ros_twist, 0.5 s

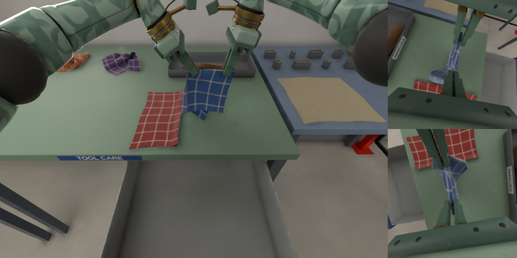R 668 -94 1027, 0 22 -97, 100 3 0, 10. L 666 1 1027, 2 -56 -83, -100 -4 0, 3. Base. Head 0 46. Camera 185 0 1284, 69 0 -72, 0 -100 0

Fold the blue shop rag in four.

right_twist: {linear: {x: -0.038, y: 0.012, z: 0.021}, angular: {x: 0.33, y: 0.02, z: 0.00}}
right_gripper: {position: 0.006}
left_twist: {linear: {x: -0.042, y: 0.008, z: 0.060}, angular: {x: 0.21, y: 0.01, z: 0.00}}
left_gripper: {position: 0.000}
cmd_vel: {linear: {x: 0.000, y: 0.000}, angular: {z: 0.000}}
head: {pan: 0.00, tilt: 0.00}
